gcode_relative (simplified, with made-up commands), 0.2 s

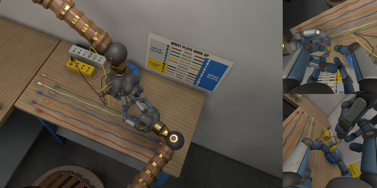R 595 -83 190, 12 98 -17, 99 -12 0, 7, tips 0 -13 162, 115 0 177, 0 14 162, -129 0 171. L 594 -75 260, -2 -17 -99, -61 78 -12, 44, tips 0 32 179, 32 0 179, 0 -32 179, -32 0 179. Base. Camera 214 -379 1243, 39 23 -89, 59 -81 5

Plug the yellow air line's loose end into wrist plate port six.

T1 G91 G1 X0.0 Y0.0 Z0.0 A0.0 B0.0 C0.0 S0.0
T2 G91 G1 X0.0 Y-3.2 Z0.0 A0.0 B0.0 C0.0 S43.9
